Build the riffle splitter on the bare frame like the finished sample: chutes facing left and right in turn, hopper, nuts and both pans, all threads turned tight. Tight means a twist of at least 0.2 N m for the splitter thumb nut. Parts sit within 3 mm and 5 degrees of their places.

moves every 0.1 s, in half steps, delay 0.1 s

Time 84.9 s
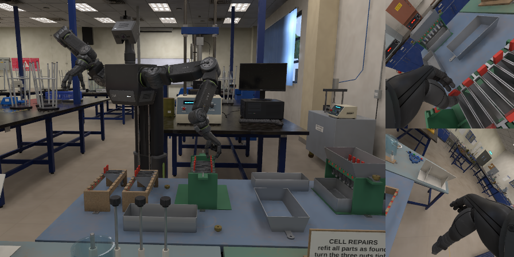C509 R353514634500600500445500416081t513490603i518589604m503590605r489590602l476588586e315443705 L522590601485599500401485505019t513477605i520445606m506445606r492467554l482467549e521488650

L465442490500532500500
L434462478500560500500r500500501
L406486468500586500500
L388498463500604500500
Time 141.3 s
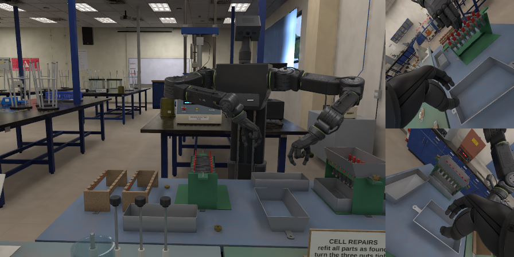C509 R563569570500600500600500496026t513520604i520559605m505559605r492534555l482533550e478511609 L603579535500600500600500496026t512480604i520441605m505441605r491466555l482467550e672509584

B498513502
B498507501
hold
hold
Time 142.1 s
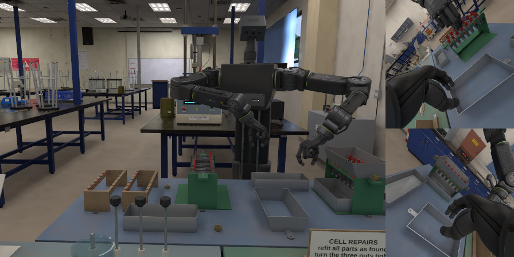C509 R568569569500600500600500497026t513520604i520559605m505559605r492534555l482533550e484511607 L610579534500600500600500497026t512480604i520441605m505441605r491466555l482467550e678509583

hold
hold
hold
hold
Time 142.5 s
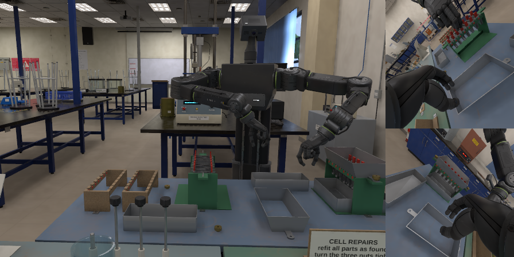C509 R569569569500600500600500497026t513520604i520559605m505559605r492534555l482533550e484511607 L610579534500600500600500497026t512480604i520441605m505441605r491466555l482467550e678509584

hold
hold
R500516504 L497518496
R498538504 L494544490
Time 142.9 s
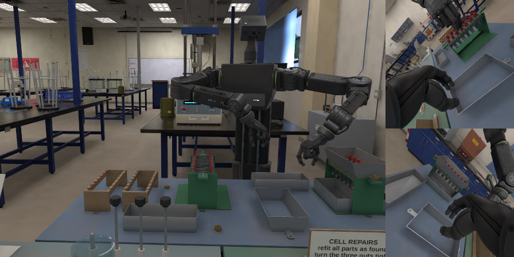C509 R569569569500600500600500497026t513520604i520559605m505559605r492534555l482533550e484511607 L610579534500600500600500497026t512480604i520441605m505441605r491466555l482467550e678509583

R498578504 L487586477
R499612502 L484622466
R500640500e530580507 L482646458
R501650503e537586511 L482650458
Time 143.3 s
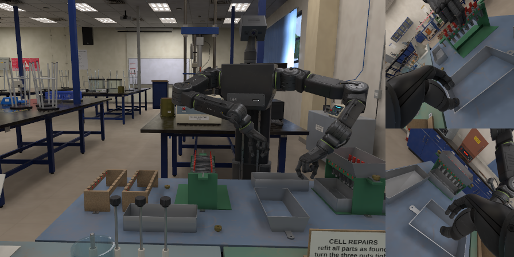C509 R569583569500600500600500497026t513520604i520559605m505559605r492534555l482533550e486518608 L608594529500600501600500497026t512480604i520441605m505441605r491466555l482467550e673515579

R500652504e543586514 L484624466
R500642504e547586518 L486590479
R500614504e542570518 L493550492
R499580506e534550514
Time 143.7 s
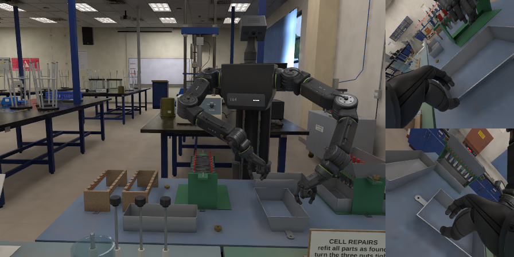C509 R569608568500600501600500497026t513520604i520559605m505559605r492534555l482533550e493533610 L606615523500600501600500497026t512480604i520441605m505441605r491466555l482467550e660529574

R500542504
hold
R499504502
L497498501
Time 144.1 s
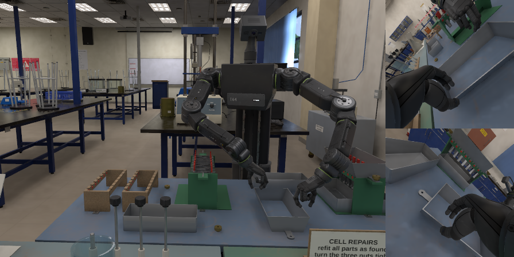C509 R569616569500600500600500497026t513520604i520559605m505559605r492534555l482533550e497539612 L606616523500600500600500497026t512480604i520441605m505441605r491466555l482467550e658530573

hold
hold
R499514506 L500514504
R501532507 L499532506
